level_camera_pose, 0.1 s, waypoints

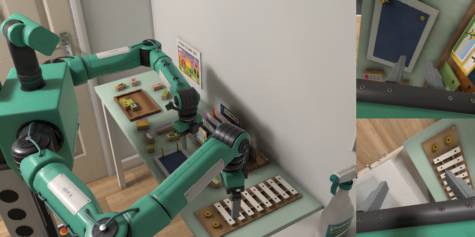R 98 785 735, 0 100 0, -15 0 99, 110. L -12 905 1136, 0 100 -1, 78 0 63, 37. Base. Camera 1004, -3 57 82, 100 6 0
R524696434500600500485500599110 L497726534500600499578500563037 B500500500

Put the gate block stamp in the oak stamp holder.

L506729521501600499579500561037
